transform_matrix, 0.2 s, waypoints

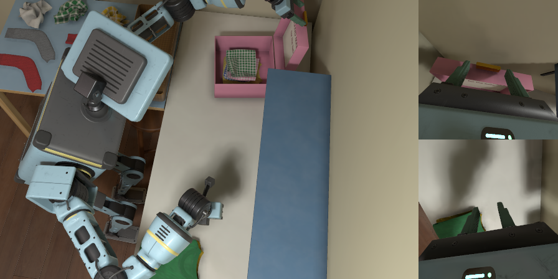R 518 -228 994, 21 17 -96, 98 0 21, 40. L 749 509 1160, 73 9 -68, 12 -99 -1, 78. Base. Camera 578 -639 2399, -7 43 -90, 99 13 -1
right matrix: -0.039 0.977 0.207 0.518 0.985 0.003 0.171 -0.228 0.166 0.211 -0.963 0.994; gripper: 0.040
left matrix: 0.671 0.121 0.732 0.749 0.077 -0.993 0.093 0.509 0.738 -0.006 -0.675 1.160; gripper: 0.078
base: 0.000 0.000 0.000

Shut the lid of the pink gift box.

right matrix: -0.039 0.978 0.207 0.518 0.985 0.003 0.171 -0.228 0.167 0.211 -0.963 0.994
left matrix: 0.671 0.123 0.731 0.751 0.077 -0.992 0.096 0.509 0.737 -0.008 -0.676 1.160
